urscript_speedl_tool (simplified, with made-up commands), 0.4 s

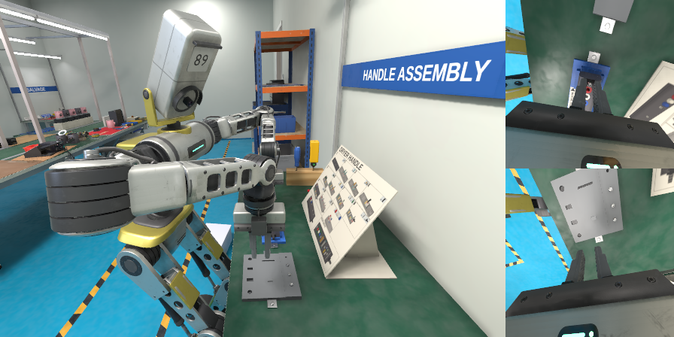R 3 384 458, 0 100 0, 100 0 -6, 20. L 48 459 859, 0 100 0, 100 0 0, 13. Base. Camera 524, -2 35 94, 100 4 0

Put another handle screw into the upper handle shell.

right: speedl(in_tool([0.162, 0.127, 0.063, 0.00, 0.00, -0.11]), a=5)
right: rq_move(209)
left: speedl(in_tool([0.005, 0.005, -0.121, 0.00, 0.00, -0.02]), a=5)
left: rq_move(225)
set_base([0.000, 0.000, 0.000])
